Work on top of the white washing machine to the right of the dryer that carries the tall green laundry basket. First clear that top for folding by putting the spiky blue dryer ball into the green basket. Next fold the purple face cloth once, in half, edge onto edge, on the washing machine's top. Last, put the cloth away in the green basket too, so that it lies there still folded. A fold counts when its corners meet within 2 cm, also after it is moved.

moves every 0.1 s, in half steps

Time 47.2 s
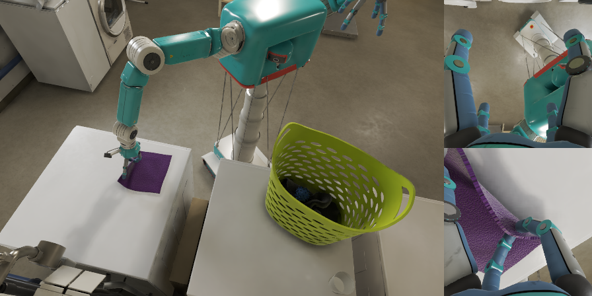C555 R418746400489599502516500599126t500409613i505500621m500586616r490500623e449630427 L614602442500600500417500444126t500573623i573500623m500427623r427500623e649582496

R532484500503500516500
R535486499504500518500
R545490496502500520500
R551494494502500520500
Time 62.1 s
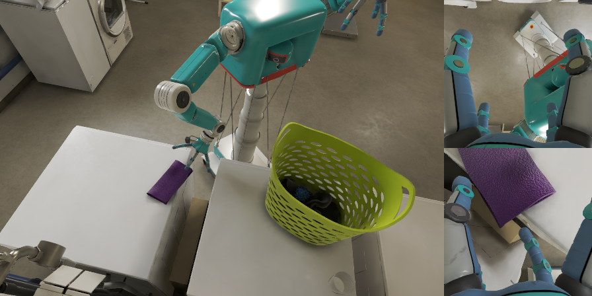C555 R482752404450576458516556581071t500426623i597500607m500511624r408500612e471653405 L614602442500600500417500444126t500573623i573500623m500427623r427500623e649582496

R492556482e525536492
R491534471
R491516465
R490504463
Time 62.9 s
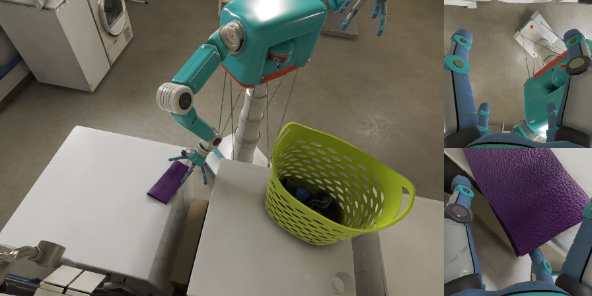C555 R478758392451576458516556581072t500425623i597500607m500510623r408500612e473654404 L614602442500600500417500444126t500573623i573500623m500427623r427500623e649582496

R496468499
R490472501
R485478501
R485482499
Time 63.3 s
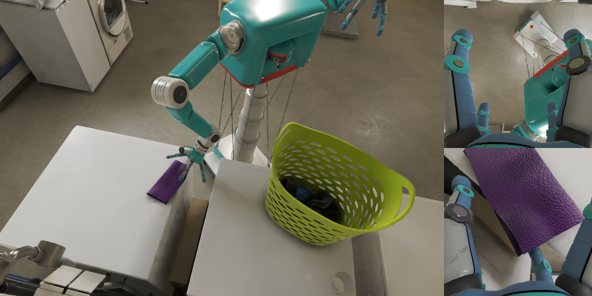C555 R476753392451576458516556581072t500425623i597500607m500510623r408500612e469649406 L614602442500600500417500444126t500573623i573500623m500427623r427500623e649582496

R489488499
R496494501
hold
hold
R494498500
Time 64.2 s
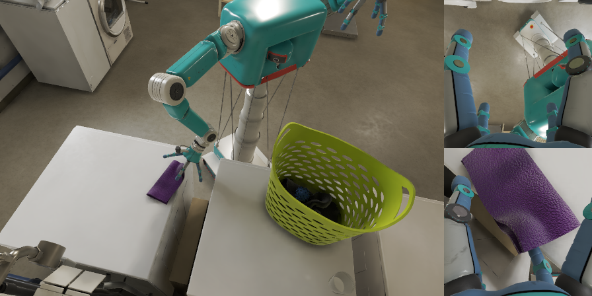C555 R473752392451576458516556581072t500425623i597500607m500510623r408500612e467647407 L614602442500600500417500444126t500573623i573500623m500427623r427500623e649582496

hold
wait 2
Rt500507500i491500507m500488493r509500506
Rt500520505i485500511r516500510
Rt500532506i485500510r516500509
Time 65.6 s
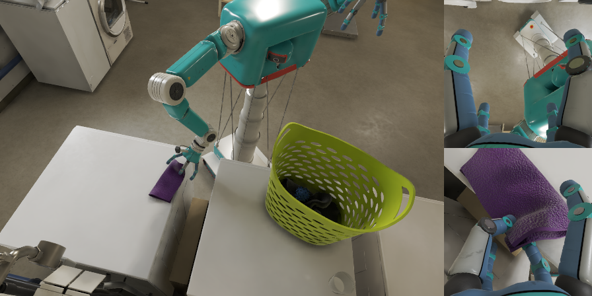C555 R473752392451576458516556581000t500487625i569500623m500501617r446500628e466647408 L614602442500600500417500444126t500573623i573500623m500427623r427500623e649582496

Rr505500499
hold
Rr504500499
R494486496503502497500r505500499
R485460486509504489500r505500499
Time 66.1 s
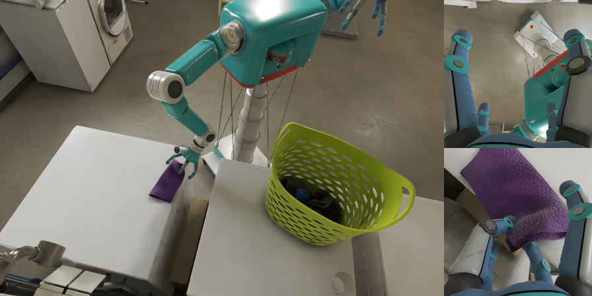C555 R472750391452578460518554582000t500489625i568500624m500502618r454500627e466645408 L614602442500600500417500444126t500573623i573500623m500427623r427500623e649582496

R480440479513504481500r505500499
R477432476517504480500r505500499
R479428475517502480500r505500498
R484422470515498480500r504500498
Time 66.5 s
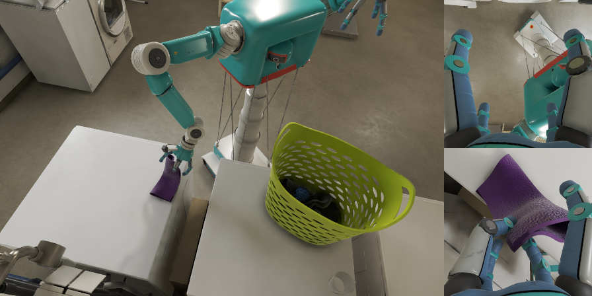C555 R468735386464588470527540587000t500489625i568500624m500503618r461500625e454629420 L614602442500600500417500444126t500573623i573500623m500427623r427500623e649582496

R489416468516492484500r504500498
R494410464515484489500
R498404463514478491500
R502402461514476491500
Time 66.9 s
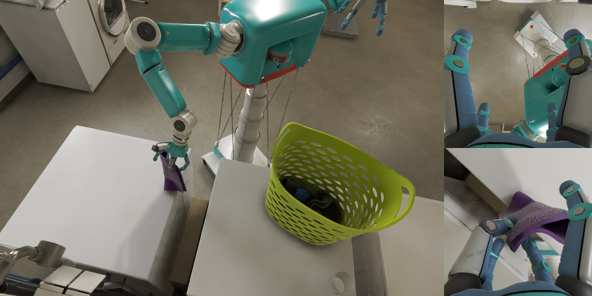C555 R467715378475594476519528594000t500489625i568500624m500503618r463500623e447620435 L614602442500600500417500444126t500573623i573500623m500427623r427500623e649582496

R504402461514472491500
R506402460515472493500
R505420469513478494500
R502460487506488498500
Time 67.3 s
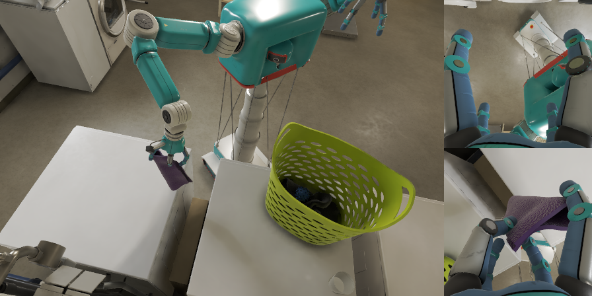C555 R468697370484597482503519598000t500489624i568500624m500503618r463500623e446618439 L614602442500600500417500444126t500573623i573500623m500427623r427500623e649582496

R499490498
R501498502500498500500
hold
hold
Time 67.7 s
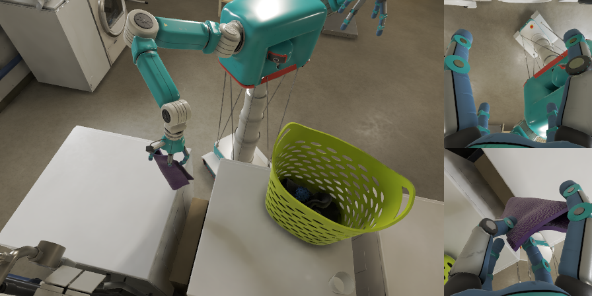C555 R468697370484597482502519598000t500489624i568500624m500503618r463500623e445618439 L614602442500600500417500444126t500573623i573500623m500427623r427500623e649582496

hold
hold
hold
hold
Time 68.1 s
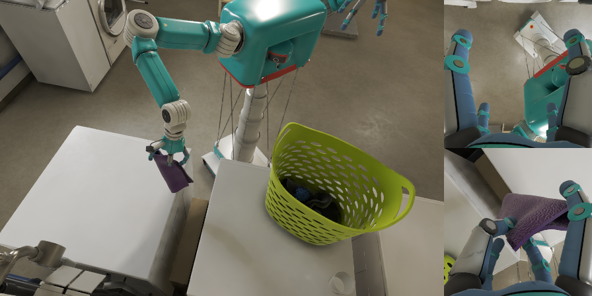C555 R468697370484597482502519598000t500489624i568500624m500503618r463500623e445618439 L614602442500600500417500444126t500573623i573500623m500427623r427500623e649582496

hold
hold
hold
hold
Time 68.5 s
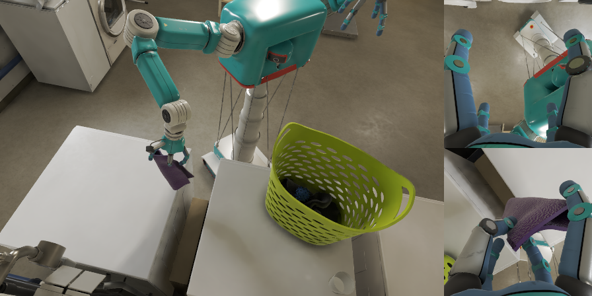C555 R468697370484597482502519598000t500489624i568500624m500503618r463500623e446618439 L614602442500600500417500444126t500573623i573500623m500427623r427500623e649582496

hold
hold
hold
hold
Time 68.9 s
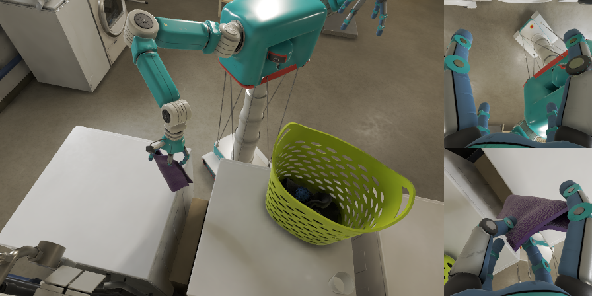C555 R468697370484597482502519598000t500489624i568500624m500503618r463500623e446618439 L614602442500600500417500444126t500573623i573500623m500427623r427500623e649582496

hold
hold
hold
hold
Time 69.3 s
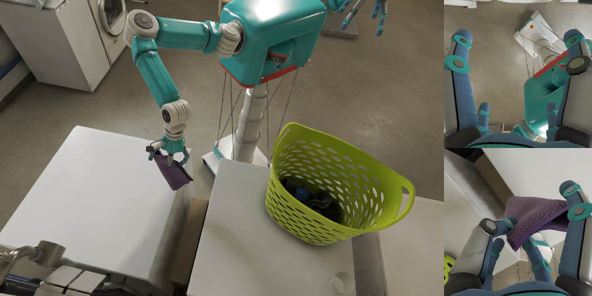C555 R468697370484597482502519598000t500489624i568500624m500503618r463500623e446618439 L614602442500600500417500444126t500573623i573500623m500427623r427500623e649582496

hold
hold
hold
hold
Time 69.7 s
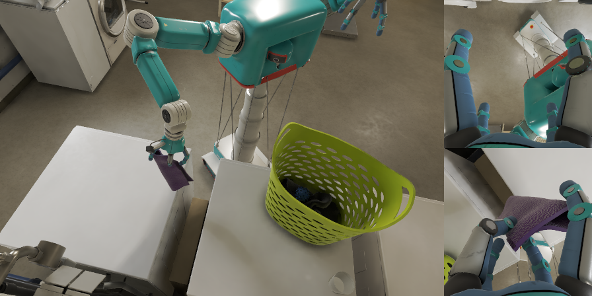C555 R468697370484597482502519598000t500489624i568500624m500503618r463500623e446618439 L614602442500600500417500444126t500573623i573500623m500427623r427500623e649582496

hold
hold
hold
hold
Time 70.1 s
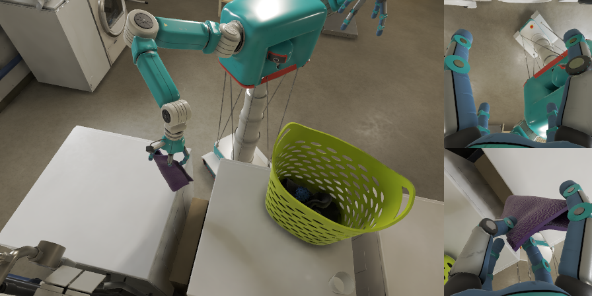C555 R468697370484597482502519598000t500489624i568500624m500503618r463500623e446618439 L614602442500600500417500444126t500573623i573500623m500427623r427500623e649582496

hold
hold
hold
hold
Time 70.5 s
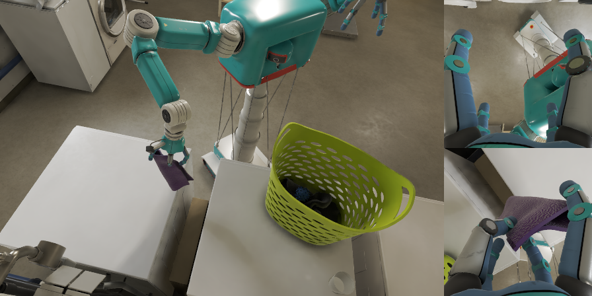C555 R468697370484597482502519598000t500489624i568500624m500503618r463500623e446618439 L614602442500600500417500444126t500573623i573500623m500427623r427500623e649582496

hold
hold
R520460491494492502500
R542420480490482501500
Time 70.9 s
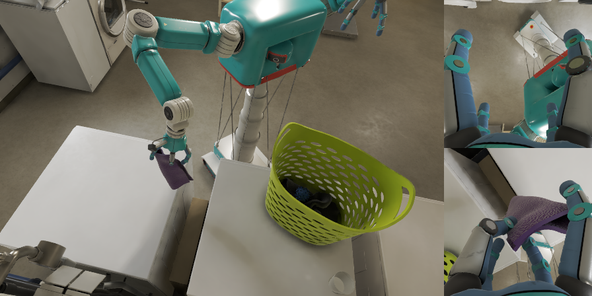C555 R470694369484597480499520598000t500489624i568500624m500503618r463500623e445618440 L614602442500600500417500444126t500573623i573500623m500427623r427500623e649582496

R550406479488480502500e499502503
R548408480488480502500e501506496
R548410478488480502500
R548408478488478502500
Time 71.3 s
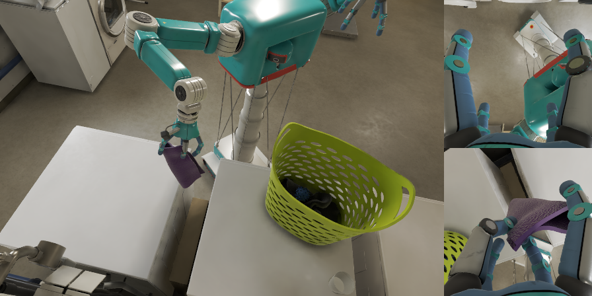C555 R482671363487594467482530594000t500489624i568500624m500503618r463500623e446618439 L614602442500600500417500444126t500573623i573500623m500427623r427500623e649582496

R550408479488478502500
R550410479488480502500
R551412477488480502500
R553414476486478502500
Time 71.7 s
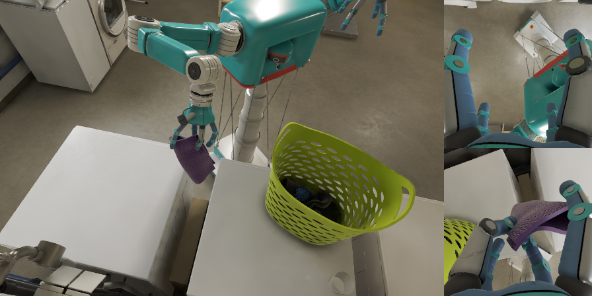C555 R494651358492590457467538586000t500489624i568500624m500503618r463500623e449617433 L614602442500600500417500444126t500573623i573500623m500427623r427500623e649582496

R557416475486478502500
R561418474486478502500
R565420472486478502500
R566424470484478503500
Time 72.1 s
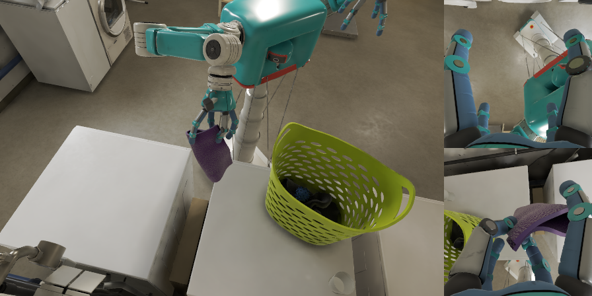C555 R506636352497586448453545576000t500489624i568500624m500503618r463500623e456615424 L614602442500600500417500444126t500573623i573500623m500427623r427500623e649582496

R566428470484478503500
R568428471485478505500
R570428471485478505500e555476463
R565434472486480502500e551476471
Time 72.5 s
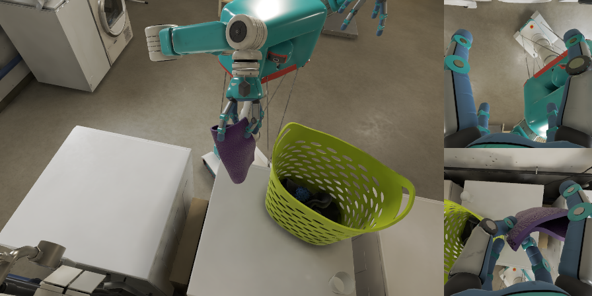C555 R523618344505578438439551560000t500489624i568500624m500503618r463500623e468611415 L614602442500600500417500444126t500573623i573500623m500427623r427500623e649582496

R539458483490488501500e530486484
R511486496
hold
hold
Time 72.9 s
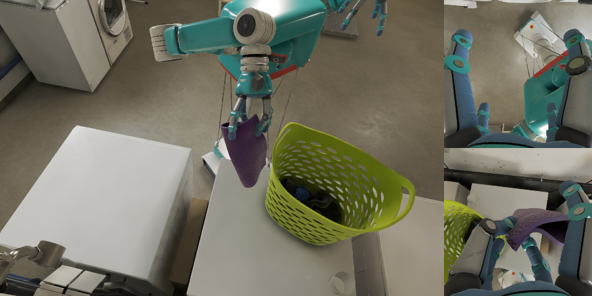C555 R526615342507577436436553557000t500489624i568500624m500503618r463500623e472609413 L614602442500600500417500444126t500573623i573500623m500427623r427500623e649582496

hold
hold
hold
hold
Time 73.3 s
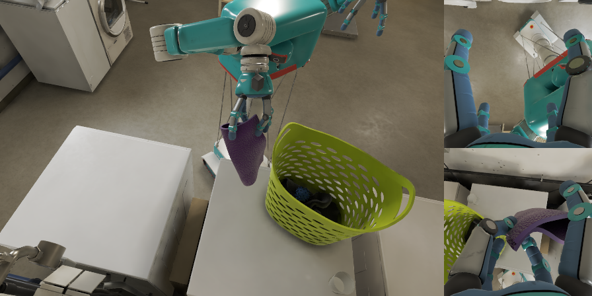C555 R527615342507577436437553557000t500489624i568500624m500503618r463500623e472609413 L614602442500600500417500444126t500573623i573500623m500427623r427500623e649582496

R503500503502498499500
R511504503504498501500
R520510502509496501500e514488498
R527514504513494500500e517478501
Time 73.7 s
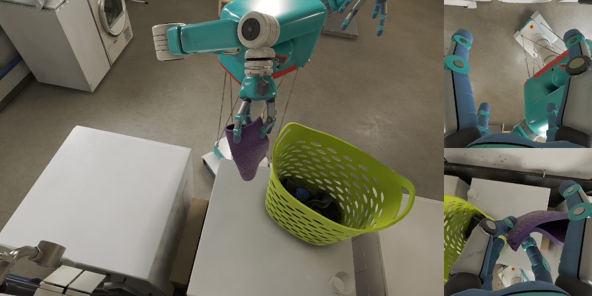C555 R530617342508580440435549558000t500489624i568500624m500503618r463500623e473608412 L614602442500600500417500444126t500573623i573500623m500427623r427500623e649582496

R530510507515494499500e523474499
R531506511517494501500e529470499
R529498512519496500500e532464502
R525488513519498500500e535460505
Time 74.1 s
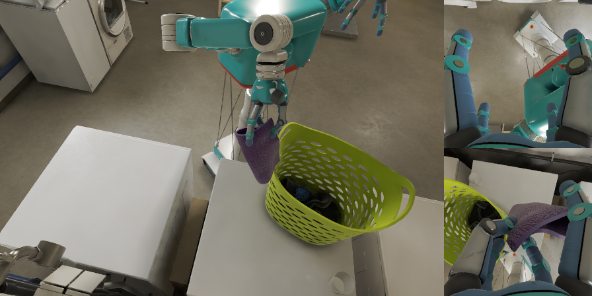C555 R537619344510587452433541561000t500490624i568500624m500503618r463500623e479601412 L614602442500600500417500444126t500573623i573500623m500427623r427500623e649582496

R519480513517500501500e539458508
R513472513517502501500e540458512
R506468513515502501500e538460513
R503470510513502500500e533466510
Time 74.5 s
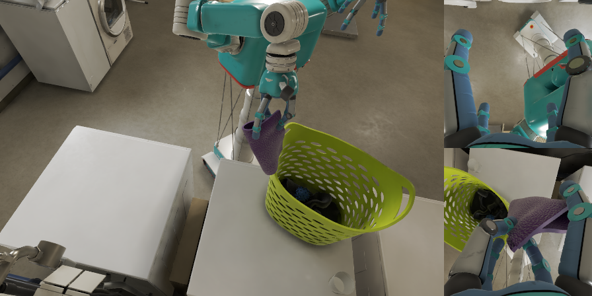C555 R540613347509593464433533567000t500490624i568500624m500503618r463500623e488592415 L614602442500600500417500444126t500573623i573500623m500427623r427500623e649583496

R501474508508504499500e524474509
R499482504504502501500e516484505
R499490503503500501500
hold
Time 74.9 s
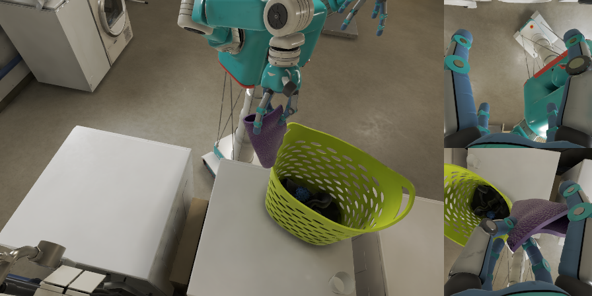C555 R540611348508594467434530569000t500490624i568500624m500503618r463500623e492588416 L614602442500600500417500444126t500573623i573500623m500427623r427500623e649582496

hold
R499498503
R501498504
R515496508499498498500
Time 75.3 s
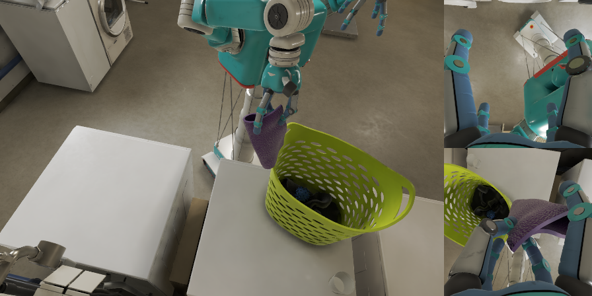C555 R540611348508594467434530569000t500490624i568500624m500503618r463500623e492588416 L614602442500600500417500444126t500573623i573500623m500427623r427500623e649582496

R552492517499490498500
R595490532498482501500e552476506
R628492549498478501500e571466512
R638494562500476500500e577468517
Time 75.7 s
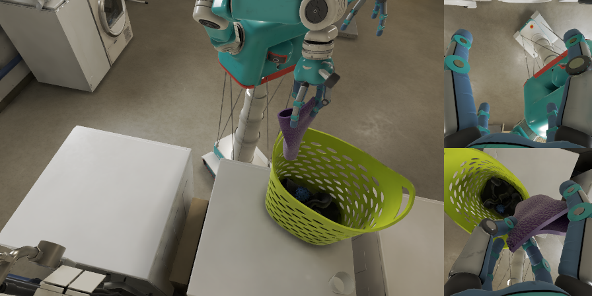C555 R563610355513594468425531559000t500490624i568500624m500503618r463500623e502584417 L614602442500600500417500444126t500573623i573500623m500427623r427500623e649583496

R624500564502478499500e571474517
R590504550502484499500e553482514
R548502531500492500500e528490510
R516500511
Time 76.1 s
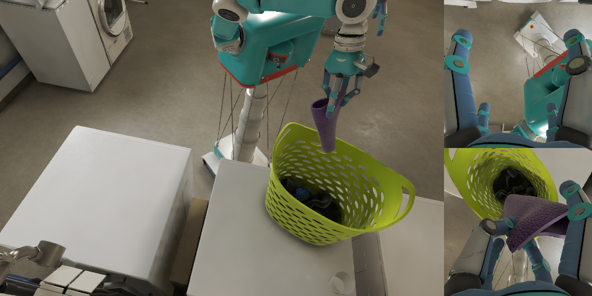C555 R580611364516594470420530551000t500490624i568500624m500503619r463500623e514579420 L614602442500600500417500444126t500573623i573500623m500427623r427500623e649582496

hold
hold
hold
R499496503
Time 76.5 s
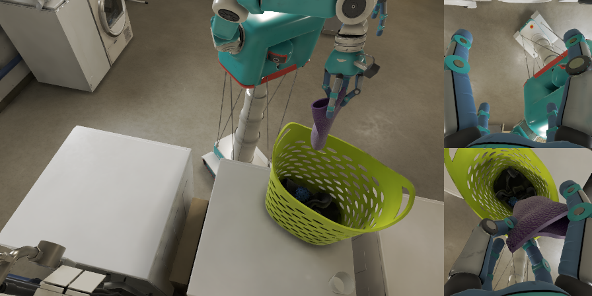C555 R580611364516594470420530551000t500490624i568500624m500503619r463500623e514580420 L614602442500600500417500444126t500573623i573500623m500427623r427500623e649582496

hold
R497494503
hold
hold
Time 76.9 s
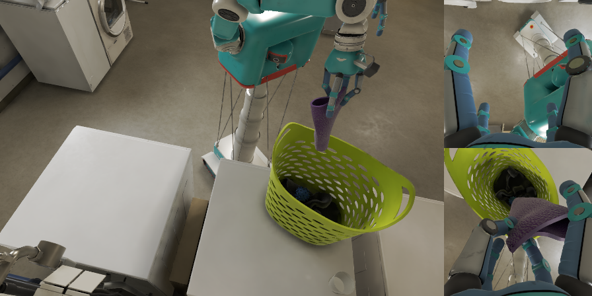C555 R580610364516594470420530551000t500490624i568500624m500503619r463500623e514579420 L614602442500600500417500444126t500573623i573500623m500427623r427500623e649582496

hold
hold
hold
hold
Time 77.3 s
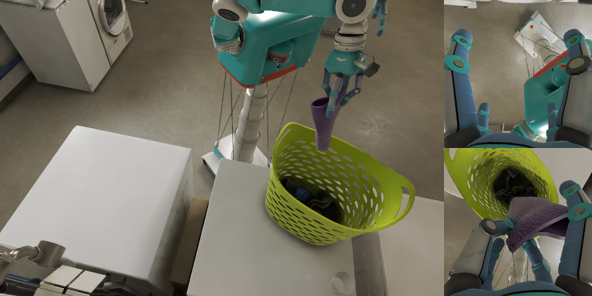C555 R580610364516594470420530551000t500490624i568500624m500503619r463500623e514579420 L614602442500600500417500444126t500573623i573500623m500427623r427500623e649582496

hold
hold
hold
hold
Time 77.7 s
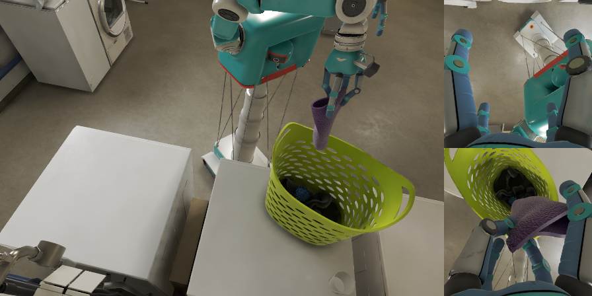C555 R580611364516594470420530551000t500490624i568500624m500503619r463500623e514579420 L614602442500600500417500444126t500573623i573500623m500427623r427500623e649582496

hold
hold
hold
hold
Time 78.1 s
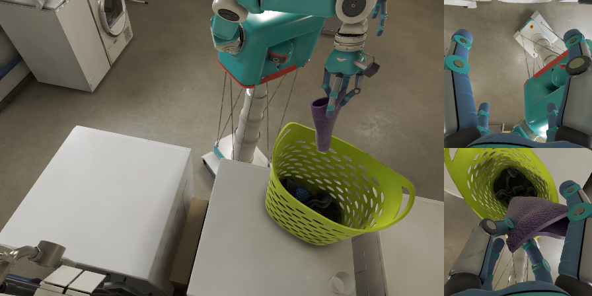C555 R580611364516594470420530551000t500490624i568500624m500503619r463500623e514579420 L614602442500600500417500444126t500573623i573500623m500427623r427500623e649582496

hold
hold
hold
hold
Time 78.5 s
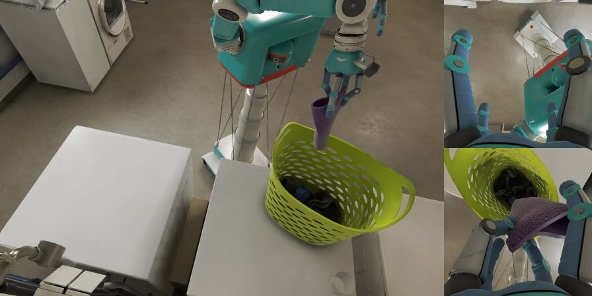C555 R580611364516594470420530551000t500490624i568500624m500503619r463500623e514579420 L614602442500600500417500444126t500573623i573500623m500427623r427500623e649582496

hold
hold
hold
hold
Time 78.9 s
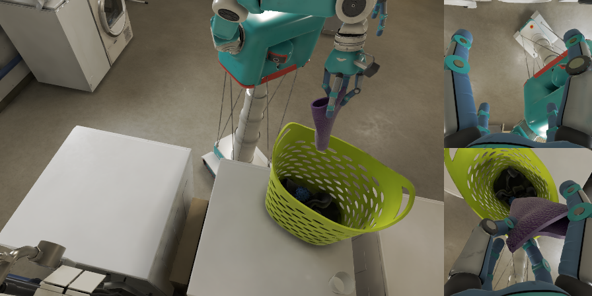C555 R580611364516594470420530551000t500490624i568500624m500503619r463500623e514579420 L614602442500600500417500444126t500573623i573500623m500427623r427500623e649582496

hold
hold
hold
hold
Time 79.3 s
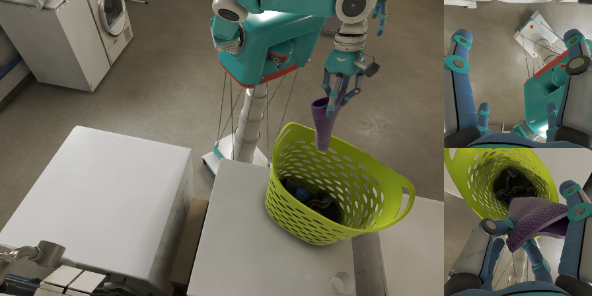C555 R580611364516594470420530551000t500490624i568500624m500503619r463500623e514579420 L614602442500600500417500444126t500573623i573500623m500427623r427500623e649582496

hold
hold
hold
hold
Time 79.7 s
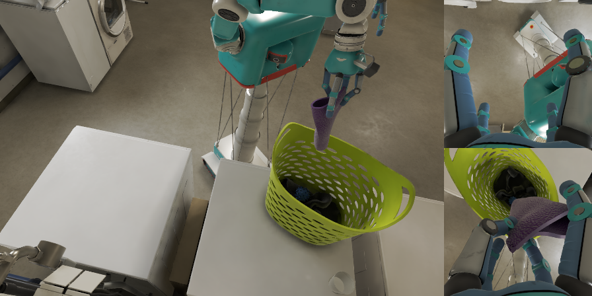C555 R580611364516594470420530551000t500490624i568500624m500503619r463500623e514579420 L614602442500600500417500444126t500573623i573500623m500427623r427500623e649582496

hold
R525526481499500498500
R550556458
R561568448499500498500
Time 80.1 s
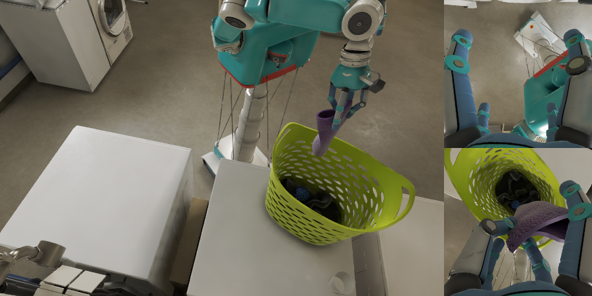C555 R587619358516594470420531552000t500490624i568500624m500503619r463500623e520583417 L614602442500600500417500444126t500573623i573500623m500427623r427500623e649582496

R562570450499500496500
R555572457
R549576463499502496500
R546580466
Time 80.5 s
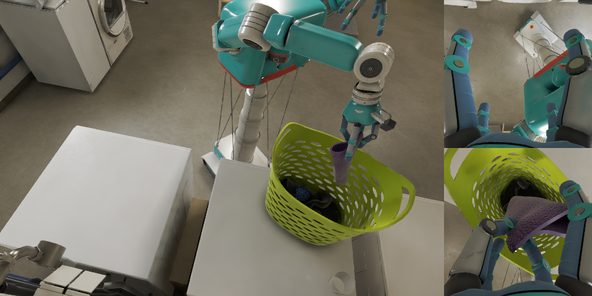C555 R599636348518593469421532552000t500490624i568500624m500503619r463500623e532593411 L614602442500600500417500444126t500573623i573500623m500427623r427500623e649582496

R546584466
R543588469499500498500
R539588477501500496500
R534590481
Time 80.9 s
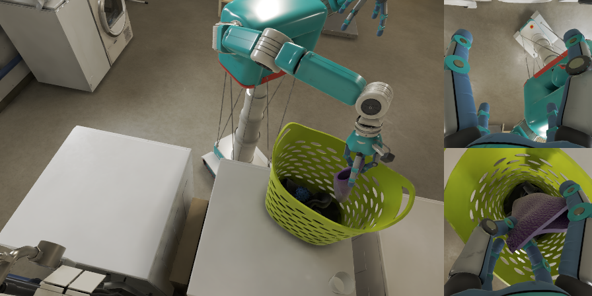C555 R609656342520593470422534553000t500490624i568500624m500503619r463500623e543606406 L614602442500600500417500444126t500573623i573500623m500427623r427500623e649582496

R530590484501500496500
R527586487
R522580491501502497500
R518572496
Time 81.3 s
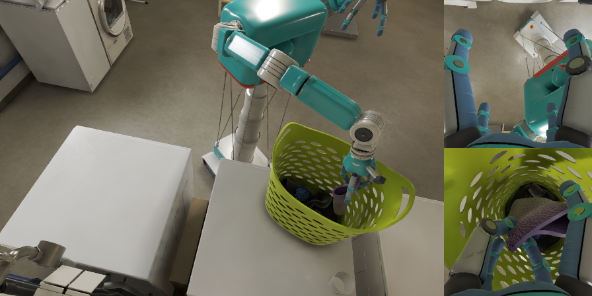C555 R614676339521593471423534554000t500490624i568500624m500503619r463500623e550620404 L614602442500600500417500444126t500573623i573500623m500427623r427500623e649582496

R515564499499502498500
R511562503501502497500
R509564503
R502560506504500501500
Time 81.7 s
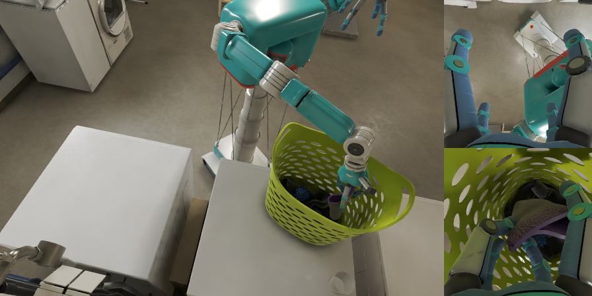C555 R617691339522593472424534555000t500490624i568500624m500503619r463500623e554630404 L614602442500600500417500444126t500573623i573500623m500427623r427500623e649582496

R493554511508500504500
R480544517511502509500
R470532523516502511500
R464524524519500513500
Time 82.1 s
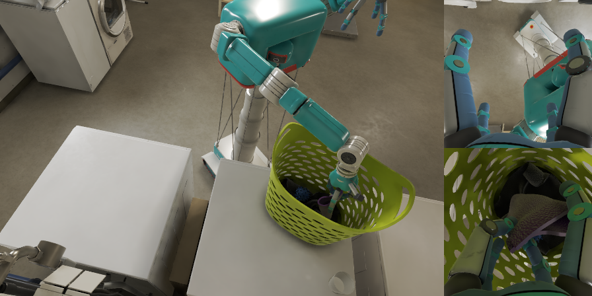C555 R612701343515597482422523559000t500490624i568500624m500504619r463500623e554637404 L614602442500600500417500444126t500573623i573500623m500427623r427500623e649582496

R462518525518500515500
R460518526516500516500
R462520525515500514500
R462524525511500513500e487490494
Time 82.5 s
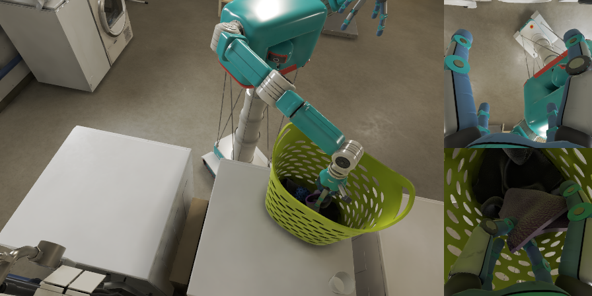C555 R604706348504600494421507560000t500490624i568500624m500504619r463500623e552638403 L614602442500600500417500444126t500573623i573500623m500427623r427500623e649582496

R462524525508500512500
R464524524503502510500
R466526524499500509500
R466528524498500507500
